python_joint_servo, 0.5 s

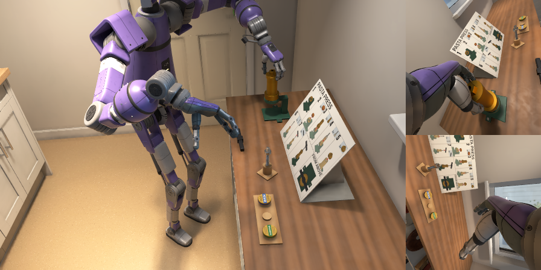R joints 43 54 -7 106 -122 71 129, 537 -369 371, 57 -40 -72, 57 82 0, 96, tips 15 -12 123, 21 106 124, 4 106 125, -13 107 122. L joints 75 84 -81 124 59 -46 35, 398 297 223, -1 0 -100, -96 26 1, 63, tips 15 -8 125, 23 -85 126, 7 -85 125, -10 -40 66. Torso joints 530. Base. Camera 1013 -1019 1014, -49 62 -61, 82 56 -9
right.servo_j([0.754, 0.950, -0.125, 1.843, -2.127, 1.234, 2.251])
right.gripper.move(0.096)
right.move_thumb(0.015, -0.012, 0.123)
right.move_index(0.021, 0.106, 0.124)
right.move_middle(0.004, 0.106, 0.125)
right.move_ring(-0.013, 0.107, 0.122)
left.servo_j([1.312, 1.466, -1.420, 2.158, 1.022, -0.809, 0.618])
left.gripper.move(0.063)
left.move_thumb(0.015, -0.008, 0.125)
left.move_index(0.023, -0.085, 0.126)
left.move_middle(0.007, -0.085, 0.125)
left.move_ring(-0.010, -0.040, 0.066)
torso.move(0.530)
base.move(0.000, 0.000, 0.000)

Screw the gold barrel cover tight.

right.servo_j([0.751, 0.949, -0.127, 1.840, -2.129, 1.232, 2.250])
left.servo_j([1.340, 1.207, -1.441, 2.243, 0.675, -1.590, 1.772])
left.move_index(0.023, -0.086, 0.126)
